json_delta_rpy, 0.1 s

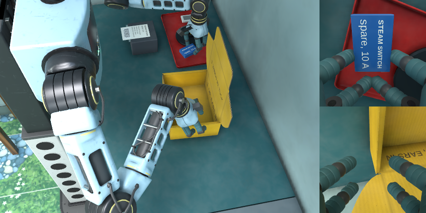R 388 -143 145, 45 14 -88, 4 98 18, 37, tips 19 -26 131, 19 26 131, -19 26 131, -19 -26 131. L 478 251 68, 0 0 -100, -37 93 0, 37, tips 19 26 131, 19 -27 131, -19 -6 130, -19 5 130. Base. Camera 195 -658 1022, 8 55 -83, 99 -16 -1

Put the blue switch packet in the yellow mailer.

{"right": {"position": {"x": 0.4, "y": -0.4, "z": 1.2}, "rotation": {"roll": 0.6, "pitch": 0.7, "yaw": -0.5}}, "left": {"position": {"x": -1.1, "y": -1.3, "z": 2.2}, "rotation": {"roll": 0.0, "pitch": 0.0, "yaw": -2.0}, "grip": 0.20}}
